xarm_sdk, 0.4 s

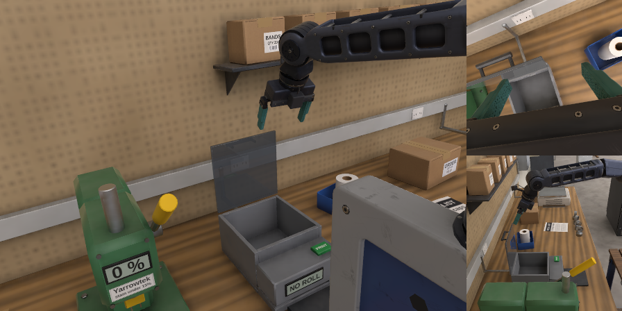R 75 884 1245, 5 46 -88, 99 -12 -1, 110. Camera -429 153 1508, 40 84 -37, 88 -46 -8
arm.set_servo_cartesian([75.0, 883.9, 1244.8, -179.6, -27.9, 82.7])
arm.set_gripper_position(849)

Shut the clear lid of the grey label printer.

arm.set_servo_cartesian([-10.0, 932.4, 1239.4, -180.1, -28.9, 89.8])
